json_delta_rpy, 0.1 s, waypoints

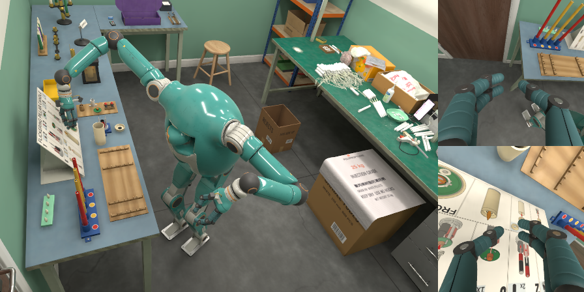R 408 -502 181, 20 20 -96, -3 98 20, 23, tips 0 -21 145, 12 19 147, -12 19 147. L 387 339 277, 53 -44 -73, -51 -85 14, 24, tips 0 21 145, 12 -20 146, -12 -20 146. Base. Camera 949 732 1260, -62 -40 -67, -64 75 14

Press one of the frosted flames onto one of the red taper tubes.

{"right": {"position": {"x": 0.1, "y": -0.4, "z": -0.4}, "rotation": {"roll": -0.1, "pitch": 0.1, "yaw": -0.1}, "thumb": {"thumb_x": 0.0, "thumb_y": -0.3, "thumb_z": 0.1}, "index": {"index_x": 0.0, "index_y": -0.5, "index_z": 0.1}, "middle": {"middle_x": 0.0, "middle_y": -0.5, "middle_z": 0.1}}, "left": {"position": {"x": 0.5, "y": 0.3, "z": -0.4}, "rotation": {"roll": 0.1, "pitch": -0.4, "yaw": 0.2}, "grip": 0.18, "thumb": {"thumb_x": 0.0, "thumb_y": 0.1, "thumb_z": 0.0}, "index": {"index_x": 0.0, "index_y": -0.3, "index_z": 0.1}, "middle": {"middle_x": 0.0, "middle_y": 0.7, "middle_z": -0.6}}, "base": {"forward": 8.9, "left": 7.8, "turn_left": 1.4}}
